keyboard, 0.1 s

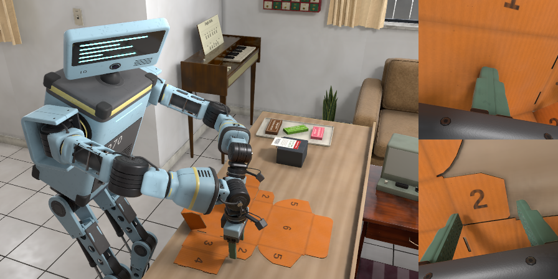R 70 907 994, 3 100 8, -35 9 -93, 70. L 63 919 1190, -15 90 -40, -35 -43 -83, 0. Base. Camera 935, -1 47 88, 100 2 0

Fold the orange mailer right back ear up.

R> f3 w1
